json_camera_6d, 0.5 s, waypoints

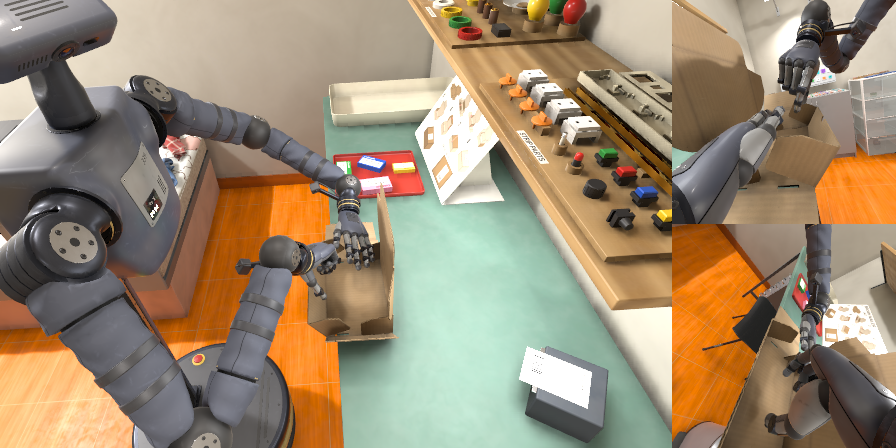R -25 130 926, 38 72 58, 13 -66 74, 38, tips 15 11 124, 15 83 125, 6 44 74, -10 41 66, -22 39 59. L 6 97 1064, -26 96 7, -34 -16 93, 28, tips 56 -104 74, 27 -144 97, 4 -150 106, -18 -145 97, -39 -122 86. Base. Camera 1664, -4 -73 -68
{"right": {"position": [-0.025, 0.130, 0.926], "rotation": [-0.914, 0.205, 0.351, 0.134, -0.664, 0.736], "gripper": 0.038, "thumb": [0.015, 0.011, 0.124], "index": [0.015, 0.083, 0.125], "middle": [0.006, 0.044, 0.074], "ring": [-0.010, 0.041, 0.066], "little": [-0.022, 0.039, 0.059]}, "left": {"position": [0.006, 0.097, 1.064], "rotation": [-0.906, -0.216, -0.364, -0.336, -0.156, 0.929], "gripper": 0.028, "thumb": [0.056, -0.104, 0.074], "index": [0.027, -0.144, 0.097], "middle": [0.004, -0.150, 0.106], "ring": [-0.018, -0.145, 0.097], "little": [-0.039, -0.122, 0.086]}, "base": [0.000, 0.000, 0.000]}

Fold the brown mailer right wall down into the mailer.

{"right": {"position": [-0.089, 0.109, 0.981], "rotation": [-0.810, 0.246, 0.532, 0.263, -0.658, 0.705], "gripper": 0.037, "thumb": [0.015, 0.011, 0.124], "index": [0.015, 0.083, 0.125], "middle": [0.006, 0.044, 0.073], "ring": [-0.010, 0.041, 0.065], "little": [-0.021, 0.039, 0.060]}, "left": {"position": [0.002, 0.107, 1.075], "rotation": [-0.873, -0.264, -0.410, -0.373, -0.181, 0.910], "gripper": 0.028, "thumb": [0.056, -0.104, 0.074], "index": [0.027, -0.143, 0.097], "middle": [0.004, -0.153, 0.102], "ring": [-0.018, -0.145, 0.097], "little": [-0.044, -0.117, 0.091]}, "base": [0.000, 0.000, 0.000]}
